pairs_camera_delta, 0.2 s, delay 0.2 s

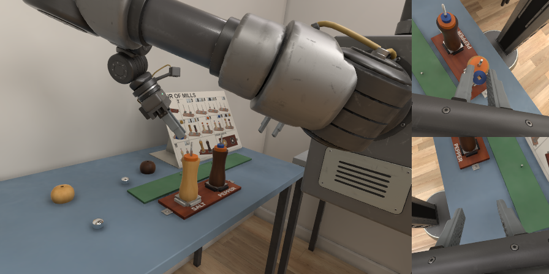R 237 -22 962, -55 81 -21, -66 -27 71, 52. L -68 -12 668, 58 77 27, 5 29 -96, 21. Camera 392, 9 -96 -28

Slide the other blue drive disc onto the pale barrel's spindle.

R: position x=+0 y=+0 z=+0 | L: position x=+15 y=+1 z=+1 rotation rx=-0.1 ry=+0.8 rz=+0.2 grip=-10
